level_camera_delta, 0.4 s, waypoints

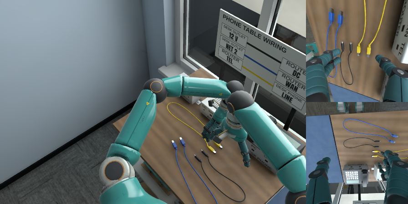R 201 895 553, 0 100 0, -62 0 78, 126, tips 0 -75 146, 12 74 147, -12 74 147. L 191 1078 739, -25 95 -18, 78 31 54, 85, tips 0 55 146, 12 -47 147, -12 -47 147. Base. Camera 1175, -5 76 65, 100 7 0

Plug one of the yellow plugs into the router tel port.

L498519499500499500471t500487500i500518500m500518500
